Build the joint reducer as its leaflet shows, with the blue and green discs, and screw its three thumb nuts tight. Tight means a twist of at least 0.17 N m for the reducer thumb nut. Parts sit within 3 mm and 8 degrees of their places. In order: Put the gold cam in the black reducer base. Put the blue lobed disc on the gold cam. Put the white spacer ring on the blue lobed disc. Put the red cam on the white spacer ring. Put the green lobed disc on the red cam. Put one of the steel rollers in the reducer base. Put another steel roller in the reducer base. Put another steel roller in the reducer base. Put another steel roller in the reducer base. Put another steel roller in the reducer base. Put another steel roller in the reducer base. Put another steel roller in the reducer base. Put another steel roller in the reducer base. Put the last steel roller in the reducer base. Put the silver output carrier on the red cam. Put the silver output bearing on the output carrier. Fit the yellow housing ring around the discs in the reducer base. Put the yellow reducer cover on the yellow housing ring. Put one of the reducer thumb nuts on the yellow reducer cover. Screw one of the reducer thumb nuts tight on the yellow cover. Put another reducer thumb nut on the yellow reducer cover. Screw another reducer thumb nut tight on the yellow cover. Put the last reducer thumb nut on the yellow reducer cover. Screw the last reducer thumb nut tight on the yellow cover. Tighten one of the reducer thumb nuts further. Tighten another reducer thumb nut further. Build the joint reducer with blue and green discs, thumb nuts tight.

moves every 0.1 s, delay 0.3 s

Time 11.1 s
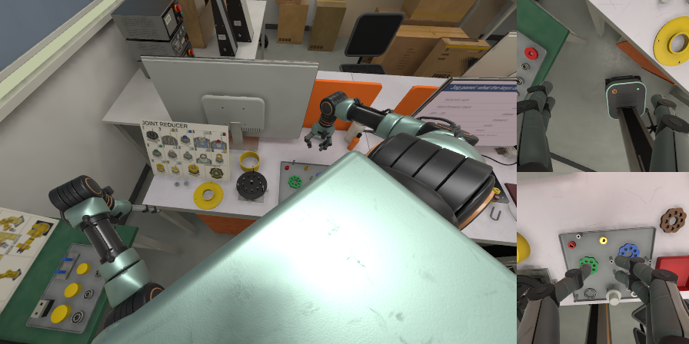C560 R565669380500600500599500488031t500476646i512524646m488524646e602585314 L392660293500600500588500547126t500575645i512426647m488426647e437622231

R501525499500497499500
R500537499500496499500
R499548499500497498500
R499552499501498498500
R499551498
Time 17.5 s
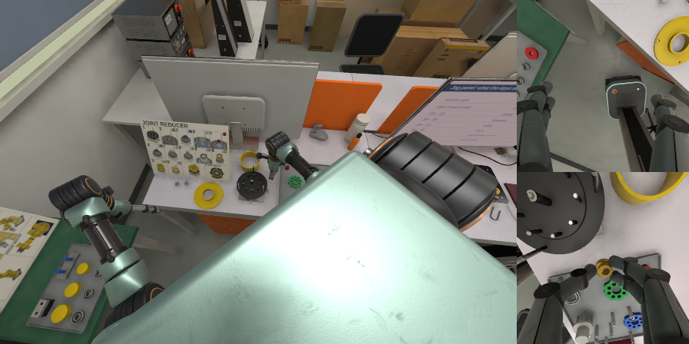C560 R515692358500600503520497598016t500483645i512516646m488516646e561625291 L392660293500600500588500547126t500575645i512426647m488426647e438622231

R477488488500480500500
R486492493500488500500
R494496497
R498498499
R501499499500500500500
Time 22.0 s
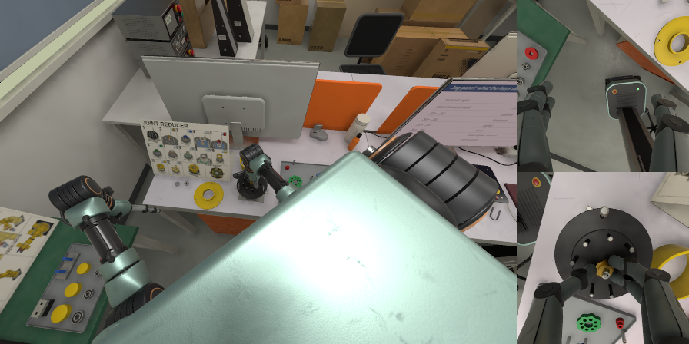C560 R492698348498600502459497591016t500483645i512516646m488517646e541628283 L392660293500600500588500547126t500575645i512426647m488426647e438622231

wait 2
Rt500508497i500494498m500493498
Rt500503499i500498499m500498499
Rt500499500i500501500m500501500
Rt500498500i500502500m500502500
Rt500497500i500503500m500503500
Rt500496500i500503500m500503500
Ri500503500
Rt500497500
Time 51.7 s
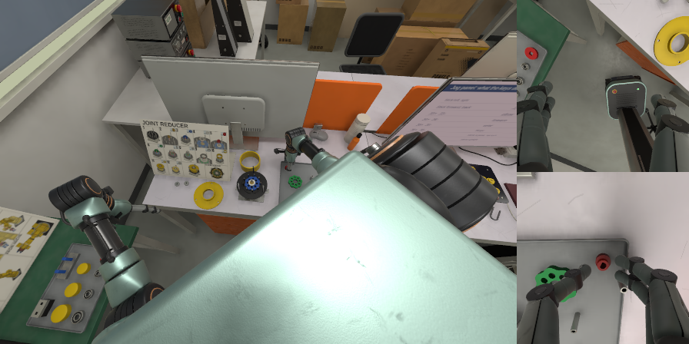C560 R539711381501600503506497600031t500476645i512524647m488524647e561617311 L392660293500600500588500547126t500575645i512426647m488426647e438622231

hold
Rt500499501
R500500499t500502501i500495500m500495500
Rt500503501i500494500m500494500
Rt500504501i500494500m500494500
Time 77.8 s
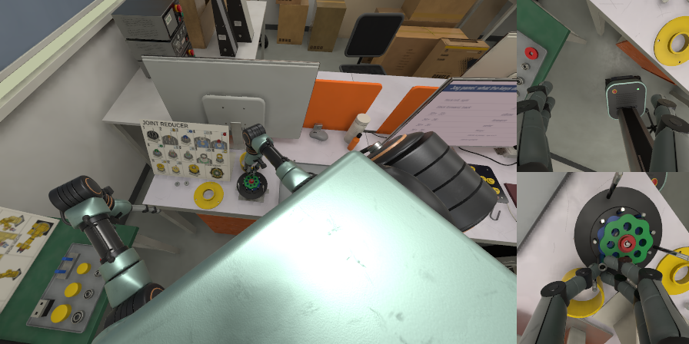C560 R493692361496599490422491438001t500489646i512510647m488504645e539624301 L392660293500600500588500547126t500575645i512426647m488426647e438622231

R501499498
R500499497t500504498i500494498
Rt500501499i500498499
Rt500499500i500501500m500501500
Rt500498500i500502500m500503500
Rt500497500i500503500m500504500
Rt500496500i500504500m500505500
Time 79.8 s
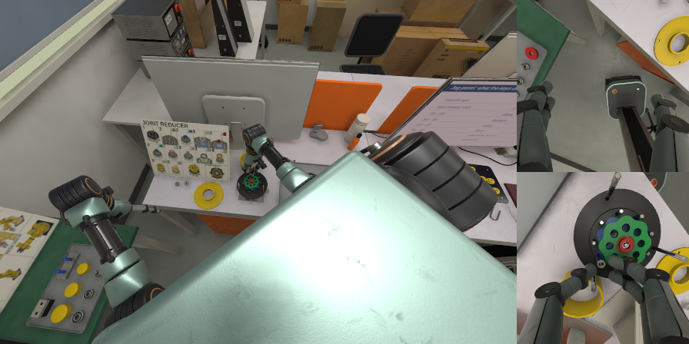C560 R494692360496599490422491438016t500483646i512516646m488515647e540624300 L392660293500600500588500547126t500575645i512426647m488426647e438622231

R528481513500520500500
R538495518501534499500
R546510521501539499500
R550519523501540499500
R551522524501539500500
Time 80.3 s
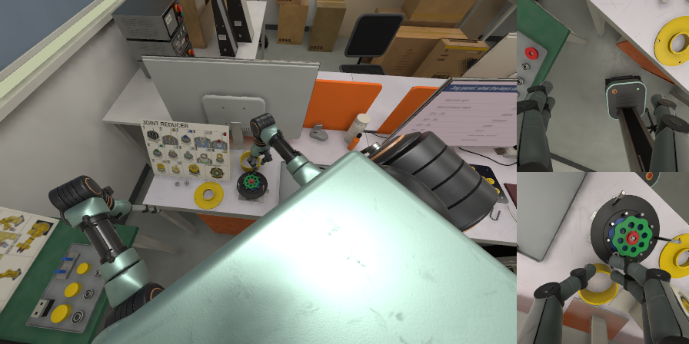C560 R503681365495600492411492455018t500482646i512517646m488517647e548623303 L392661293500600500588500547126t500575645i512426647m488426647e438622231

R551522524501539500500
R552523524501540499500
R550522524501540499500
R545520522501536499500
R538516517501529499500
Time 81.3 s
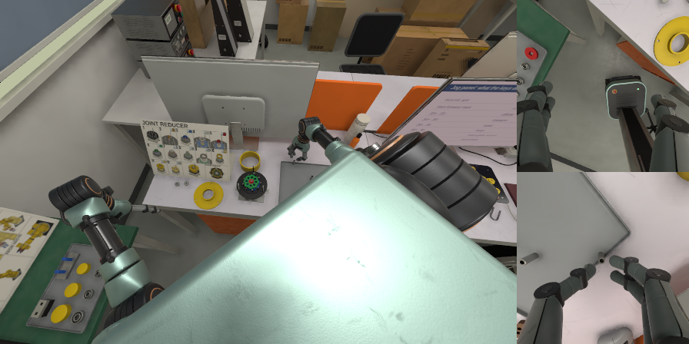C560 R549702388494600502432494573018t500482646i512517646m488517647e569612315 L392660293500600500588500547126t500575645i512426647m488426647e438622231

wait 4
R499498498
hold
hold
hold
R500502499
R499507499
R499513499
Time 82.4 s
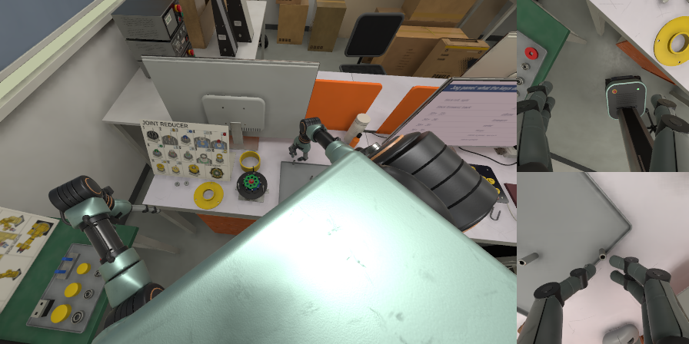C560 R550702388494600503434494575018t500482646i512517646m488517647e569612315 L392660293500600500588500547126t500575645i512426647m488426647e438622231

R499517499
R499513498
R500508498
hold
hold
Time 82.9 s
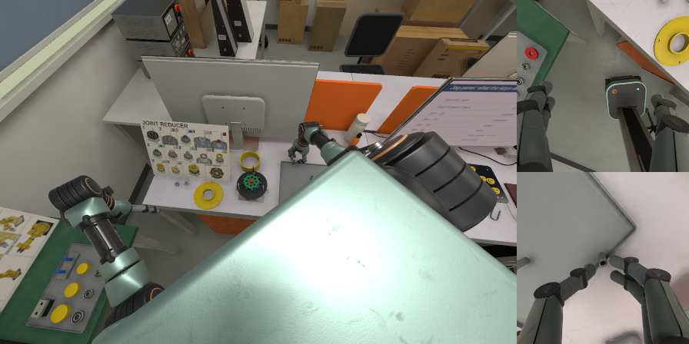C560 R550709388494600503435494575018t500482646i512517646m488517647e564612317 L392660293500600500588500547126t500575645i512426647m488426647e438622231

R500498499
Rt500505500i500496500m500496500
Rt500506500i500495500m500495500
Rt500506500m500495500
R500499499t500506500i500495500m500495500
Rt500506500i500495500m500495500
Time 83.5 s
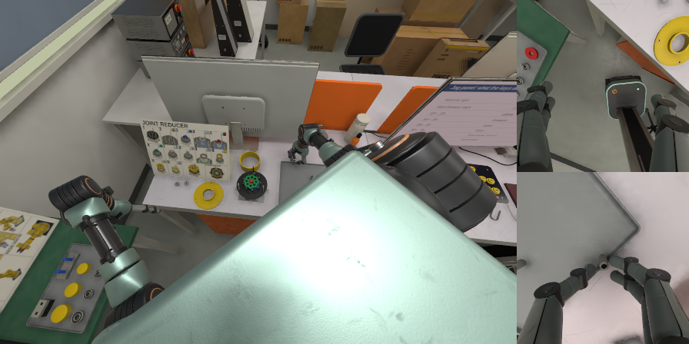C560 R550711388494600503434494575016t500483646i512516646m488517647e562612318 L392660293500600500588500547126t500575645i512426647m488426647e438622231

Rt500501500i500500499m500495500
Ri500500499m500495500
Rt500504499i500497499m500499500
Rt500507498i500494499m500498499
Rt500508497i500493498m500498498
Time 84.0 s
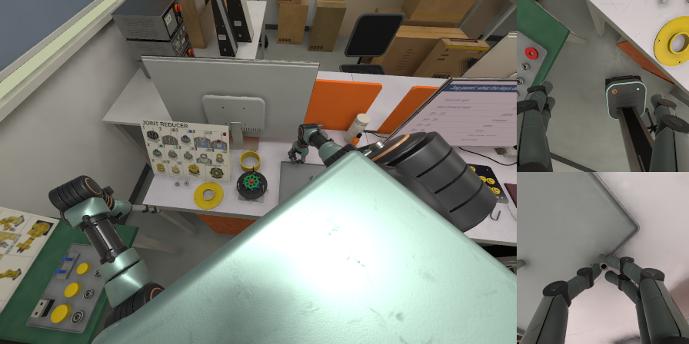C560 R550711389494600503434494575004t500489647i512513647m488508647e562612319 L392660293500600500588500547126t500575645i512426647m488426647e438622231

Ri500492497
Rm500498499
Ri500492498
hold
hold
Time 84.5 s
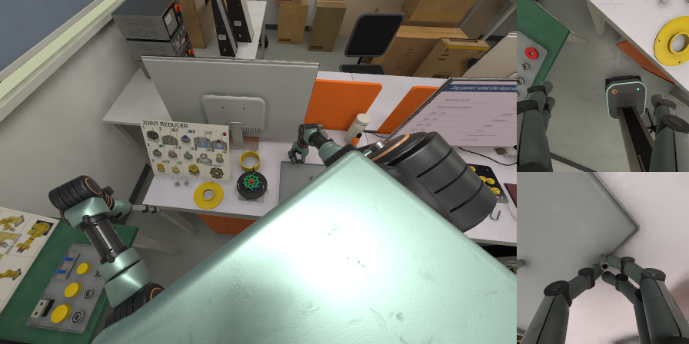C560 R550711389494600503434494575000t500492646i512513647m488505645e562612319 L392660293500600500588500547126t500575645i512426647m488426647e438622231

R500493499
R499487498
R494479493501502501500
R487474485501504501500
R476474474500506500500
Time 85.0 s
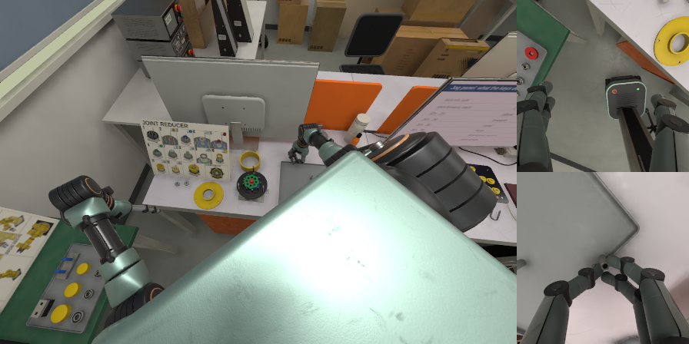C560 R550710389494600503434494575000t500492646i512513648m488504645e563612318 L392660293500600500588500547126t500575645i512426647m488426647e438622231

R466477465500509500500
R461480461501511501500
R460480461501511501500
R461480461501510501500
R462480462501510501500
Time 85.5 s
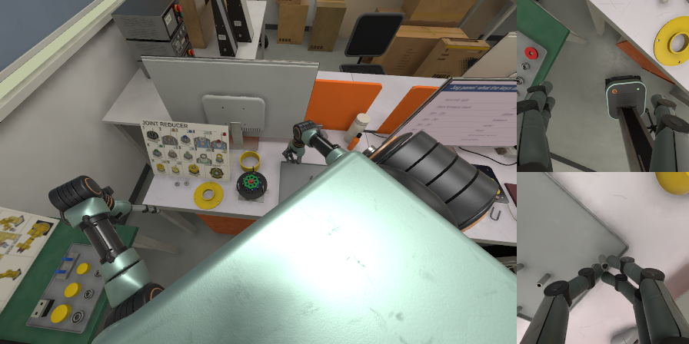C560 R540698379494600505442493581000t500492646i512513648m488504645e574615307 L392660293500600500588500547126t500575645i512426647m488426647e437622231

R462480461500511501500
R461480461500511501500
R461480461501511500500t500505498i500491496
R462482463501510500500
R470493470500508500500
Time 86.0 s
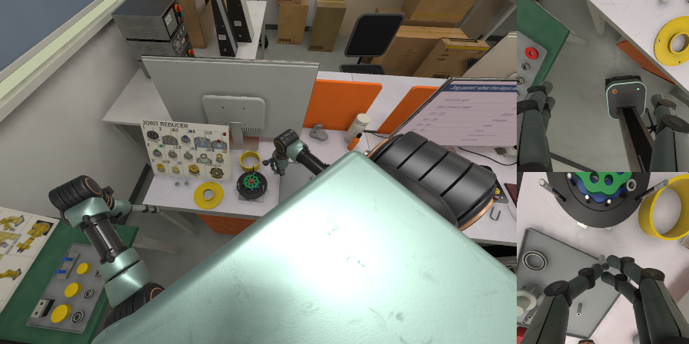C560 R519688358494600508460490591000t500492646i512513648m488504645e571622291 L392660293500600500588500547126t500575645i512426647m488426647e438622231

R480506479500505500500
R490512489500503500500
R497512496
R501507500
hold
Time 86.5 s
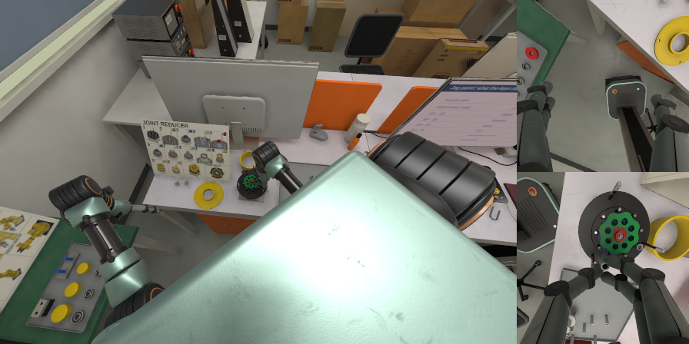C560 R501683341496599510475489596000t500492646i512513647m488504645e553628272 L392661293500600500588500547126t500575645i512426647m488426647e438622231

hold
hold
R500500499500500501500
R500501499
R500502500
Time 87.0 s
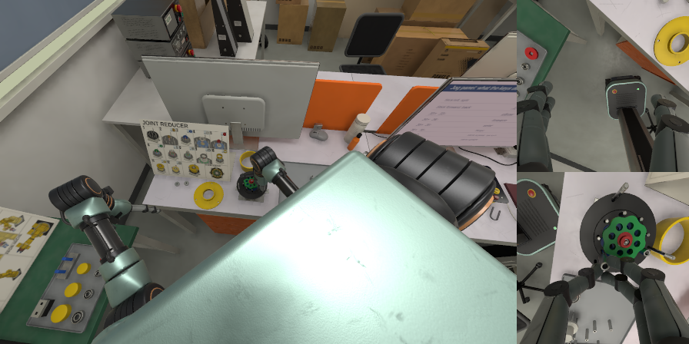C560 R501686341496599510476489596000t500492646i512513647m488504645e552628272 L392660293500600500588500547126t500575645i512426647m488426647e438622231

R500502500
hold
R499500499
R499500500
R500501500
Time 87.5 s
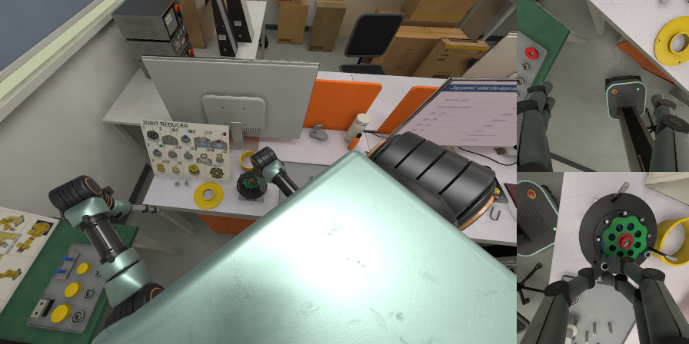C560 R501687341495599510476489597000t500492646i512513647m488504645e553628272 L392660293500600500588500547126t500575645i512426647m488426647e438622231

R501502499
R501504499
R500505499
R500504499
R501504499
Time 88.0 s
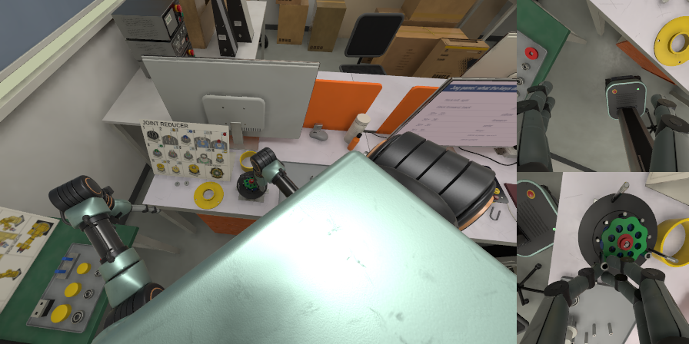C560 R501688341495599510476489597000t500492646i512513647m488504645e552628272 L392660293500600500588500547126t500575645i512426647m488426647e438622231

R501505499
R501505499
R500504499
R500502500
R500501500
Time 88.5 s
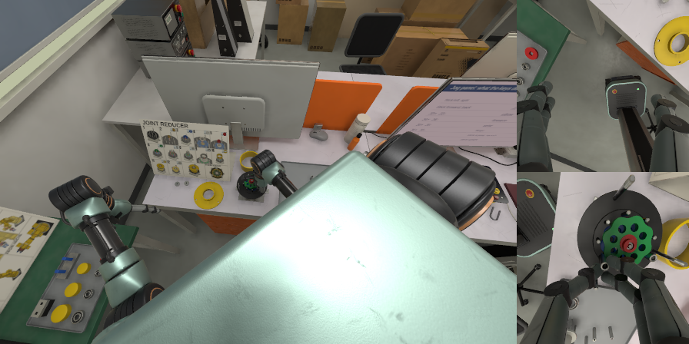C560 R501692341495599510476489597000t500492646i512513647m488504645e552628272 L392660293500600500588500547126t500575645i512426647m488426647e438622231

hold
hold
hold
hold
hold
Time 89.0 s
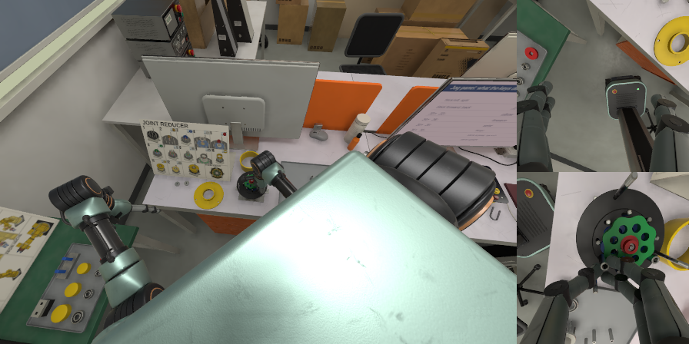C560 R501693341495599510476489597000t500492646i512512647m488504645e552628272 L392660293500600500588500547126t500575645i512426647m488426647e438622231

R501499499
hold
R501500499
hold
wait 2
Rt500503499i500493498
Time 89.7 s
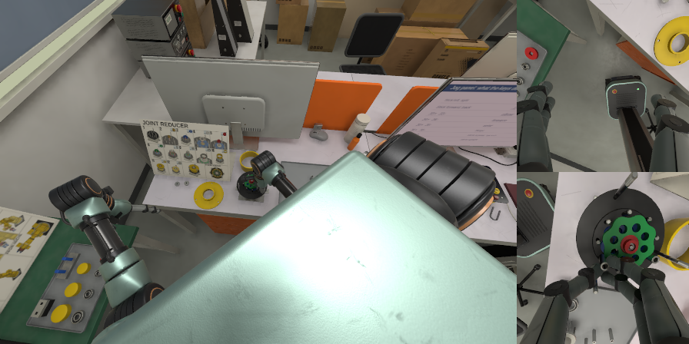C560 R501693341495599510476489597000t500492646i512512647m488504645e552628272 L392660293500600500588500547126t500575645i512426647m488426647e438622231

Rt500501500i500498499
Rt500499500i500501500m500501500
Rt500498500i500502500m500503500
Rt500497499i500503500m500504500
Rt500496499i500504499m500505500
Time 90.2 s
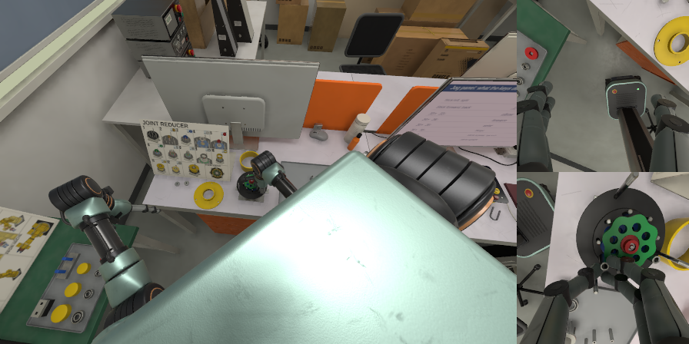C560 R501693341495599510476489597001t500491646i512513647m488504645e552628272 L392660293500600500588500547126t500575645i512426647m488426647e438622231

Rt500494499i500506499m500507501
Rt500495500m500507502
Rm500505501
Ri500498500m500503501
Ri500496500
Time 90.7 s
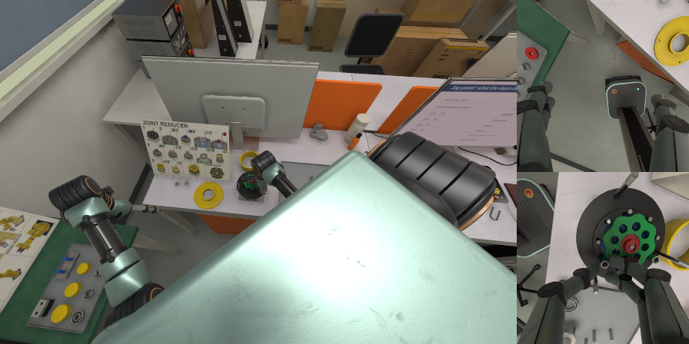C560 R501693341495599510476489597012t500485645i512518646m488511645e552628272 L392660293500600500588500547126t500575645i512426647m488426647e438622231

R500498500
Rm500501500
hold
R501498499
R501493499
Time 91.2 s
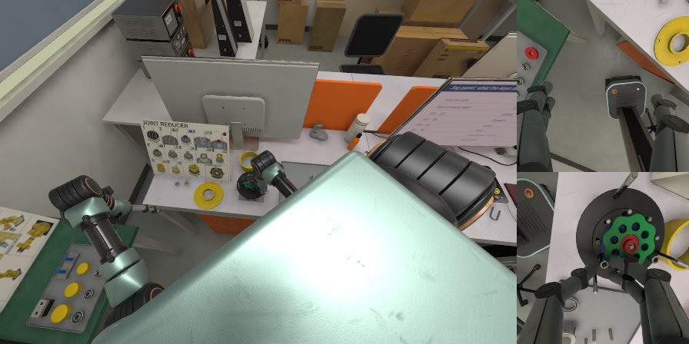C560 R501693341495599510476489597015t500483646i512516646m488515647e552628272 L392660293500600500588500547126t500575645i512426647m488426647e438622231

R501485498t500499500i500501500m500502500
R502473499
R507466501t500499500
R525476507500504500500
R544494513499508500500
R553509516498510500500
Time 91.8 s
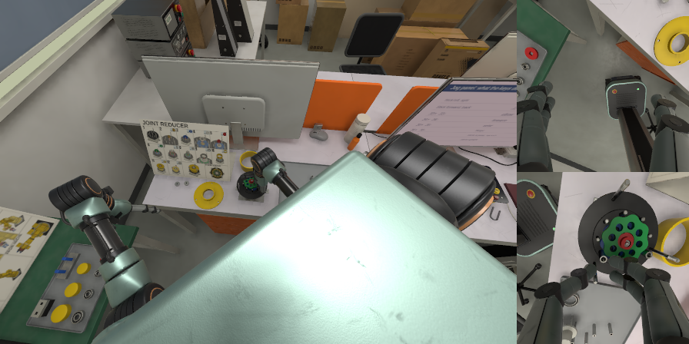C560 R502684341495599510476489596017t500483646i512517646m488517647e555628273 L392660293500600500588500547126t500575645i512426647m488426647e438622231

R555516517499510500500
R555519516499510500500
R554519516499510500500
R553518516499510500500
R553518515499510500500
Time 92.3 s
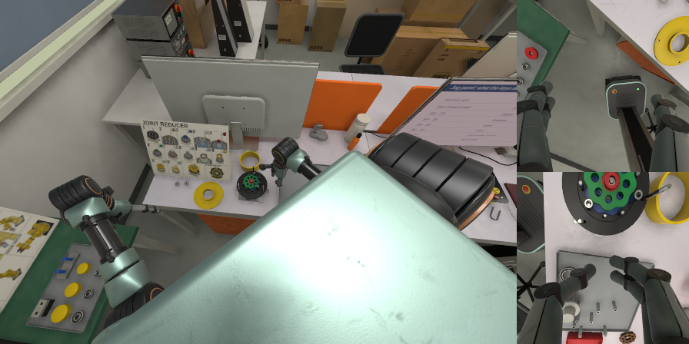C560 R522685348496600509489491599018t500482646i512517646m488517647e578620283 L392660293500600500588500547126t500575645i512426647m488426647e437622231

R554519516499510500500
R554518516500509500500
R547515513500508500500
R540513511500507500500
R527509507500505500500
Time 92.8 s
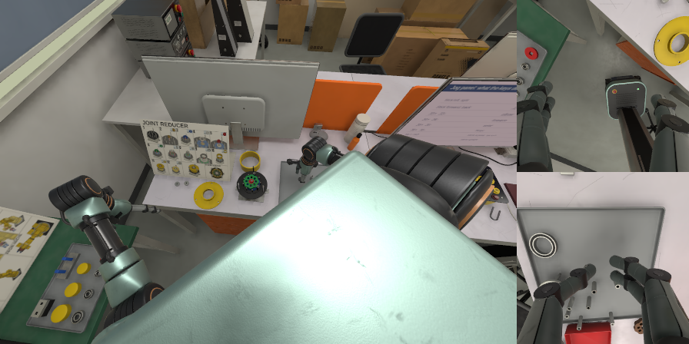C560 R552696358498600507508493599018t500482646i512517646m488517647e596606294 L392660293500600500588500547126t500575645i512426647m488426647e438622231

R515505504500503500500
R507501501
hold
hold
hold
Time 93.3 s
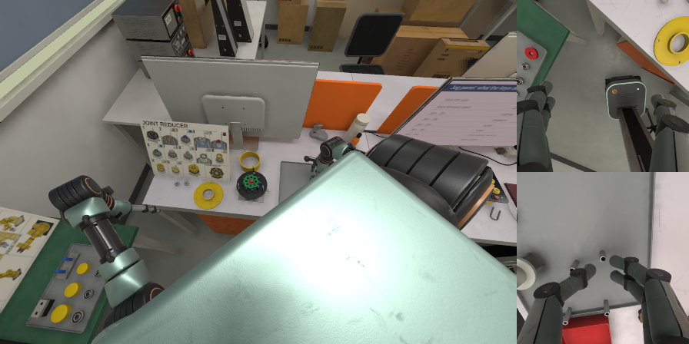C560 R570702363498600506520494598018t500482646i512517646m488517647e599602297 L392660293500600500588500547126t500575645i512426647m488426647e437622231

R500499499
R500500499
R499503499
R499507498
R499513498
R499517498
